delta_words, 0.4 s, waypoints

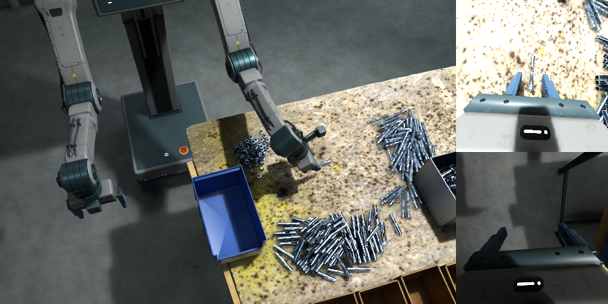R -347 1034 407, 0 100 0, 96 0 27, 110. L 278 1095 593, 55 82 16, 27 0 -96, 42. Camera 1999, 0 87 50, 100 0 0

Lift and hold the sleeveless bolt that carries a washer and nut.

R right 0 L right 7 down 27 away 3 tipaway 0
